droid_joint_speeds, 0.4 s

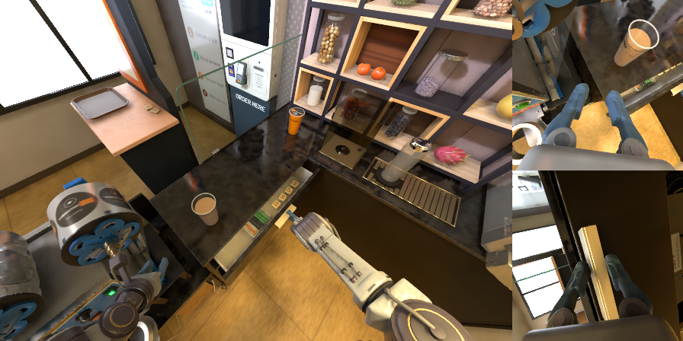R joints 67 9 -20 73 -4 75 102, 417 -391 143, 92 -13 -38, -39 -8 -92, 20. L joints 112 43 62 119 40 25 133, 460 123 415, 64 -31 -71, -43 -90 0, 24. Torso joints 743. Base. Camera 221 -44 958, 50 -36 -79, -59 -81 0

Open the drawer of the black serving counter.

[-0.25, 0.07, -0.12, 0.34, -0.12, 0.59, 0.04, 1.00, 0.00, 0.00, 0.00, 0.00, 0.00, 0.00, 0.00, 0.67, 0.000, 0.000, 0.000, 0.000]
